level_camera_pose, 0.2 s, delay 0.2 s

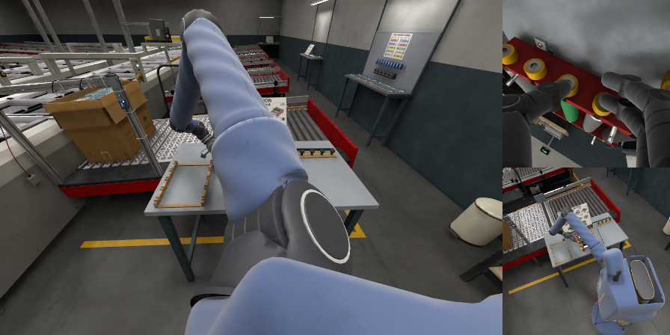R -100 590 784, 64 71 -29, -7 42 90, 37, tips 0 -31 177, 15 29 178, -15 29 177. Base. Head -74 37. Camera 653, 0 60 80, 100 0 0
R475647446564571471493542590037t500500500i500500500m500500500 B500500500 E500500

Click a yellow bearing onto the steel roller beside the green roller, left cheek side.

R475648446564571471495542590041t500497500i500503500m500504503 B500500499
